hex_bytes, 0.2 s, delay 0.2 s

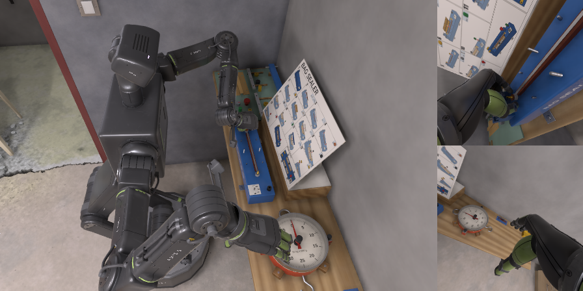R 97 666 257, 0 100 0, 100 0 5, 96, tips 15 -12 123, 21 106 124, 4 106 125, -13 107 122, -28 104 102. L 146 1023 898, -3 88 47, -99 4 -13, 12, tips 16 -28 124, 15 -66 125, 6 -44 73, -10 -42 64, -22 -39 59. Base. Camera 1095, 2 79 62, 100 -3 0

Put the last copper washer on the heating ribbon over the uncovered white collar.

80080080080080080000080080080080080080080080080080080080080080080077F7F470E800800800E03800800800800800800800800800800800800800800800800800800
